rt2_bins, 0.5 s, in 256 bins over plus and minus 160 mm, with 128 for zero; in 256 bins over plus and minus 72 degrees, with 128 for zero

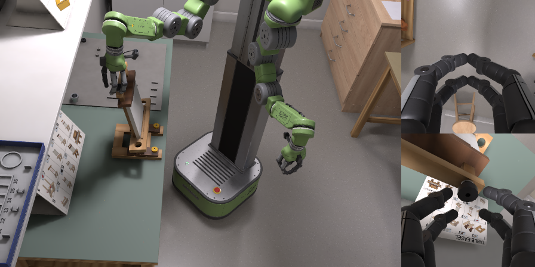R 658 -88 419, 15 9 -98, 23 96 12, 41, tips 18 -28 147, 18 29 147, -18 24 147, -18 -24 147. L 240 502 150, 0 0 -100, -88 47 0, 0, tips 19 5 146, 18 -8 146, -18 -7 146, -18 6 146. Base. Camera 1347 919 1579, -51 -41 -76, -71 70 10

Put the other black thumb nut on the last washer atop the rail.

0 131 126 144 128 128 128 181 128 128 128 128 127 128 128 128 128 128 128 128 128 128 128 128 128 128 255 128 128 128 128 128 128 128 128 128 128 128 128 128 128 128
